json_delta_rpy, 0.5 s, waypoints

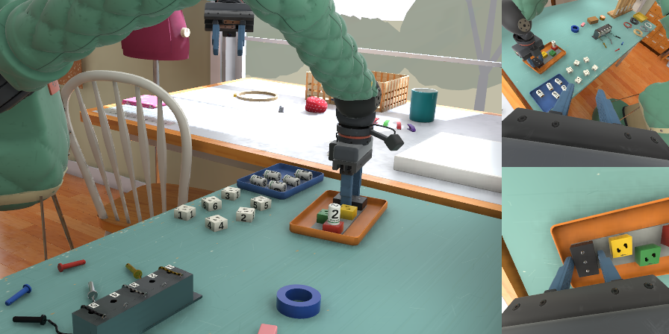R 725 -322 762, 1 0 -100, -63 -78 -1, 45. L 529 -51 1024, -18 -75 -64, -97 22 0, 42. Camera 260 -1399 1193, 22 93 -30, 97 -23 2

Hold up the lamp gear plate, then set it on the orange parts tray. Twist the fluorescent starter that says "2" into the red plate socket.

{"right": {"position": {"x": -0.1, "y": -0.6, "z": 32.2}, "rotation": {"roll": 0.1, "pitch": -0.2, "yaw": -0.1}}, "left": {"position": {"x": -0.4, "y": 0.0, "z": 0.3}, "rotation": {"roll": -0.1, "pitch": 0.0, "yaw": 0.2}}}
